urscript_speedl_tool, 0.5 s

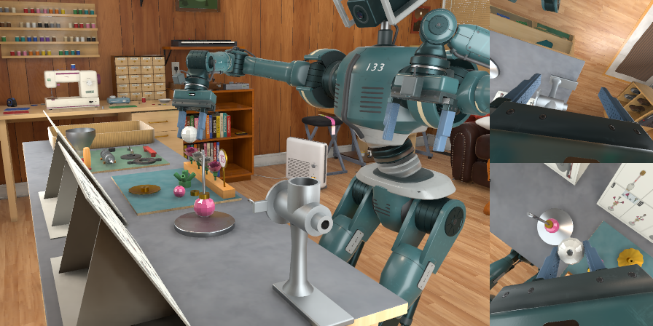R -150 242 1265, -12 92 -37, -96 -1 27, 45. L 319 178 880, -17 98 -10, 51 0 -86, 110. Base. Camera 467, 0 25 97, 100 0 0

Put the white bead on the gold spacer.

speedl(in_tool([0.157, -0.120, 0.029, 0.14, 0.01, -0.32]), a=5) # right
rq_move(175) # right
speedl(in_tool([0.000, 0.000, 0.000, 0.00, 0.00, 0.00]), a=5) # left
rq_move(0) # left
set_base([0.000, 0.000, 0.000])
